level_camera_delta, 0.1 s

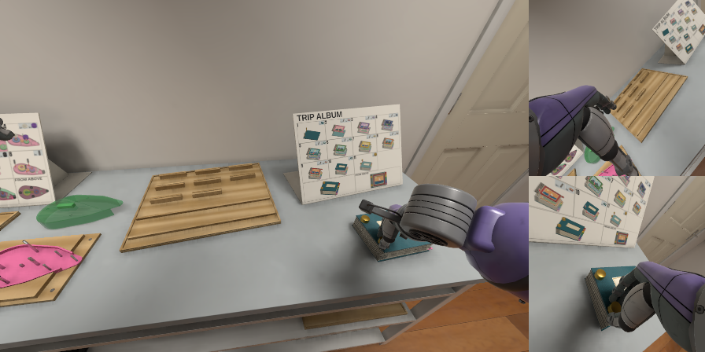R 293 392 269, 0 100 0, 60 0 80, 17, tips 14 30 124, 24 61 125, 6 62 125, -10 43 56. L -344 91 160, 0 100 0, -16 0 -99, 96, tips 15 12 123, 21 -106 124, 4 -106 125, -13 -107 122. Base. Head 9 36. Camera 452, 0 59 80, 100 0 0

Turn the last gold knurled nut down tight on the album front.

R500500500499468500504t501498500i500503500m500502500r500499501 L500500500 B500500500 E499500
